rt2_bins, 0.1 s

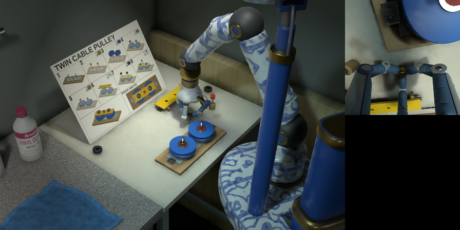R 433 161 10, 0 -1 -100, 18 98 -1, 15, tips 0 -16 131, 14 8 130, -13 8 130. Base. Camera -831 706 1130, 73 -28 -63, -35 -94 0

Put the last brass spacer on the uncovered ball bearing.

0 120 134 138 129 129 130 255 128 128 128 128 128 128 128 128 128 128 128 128
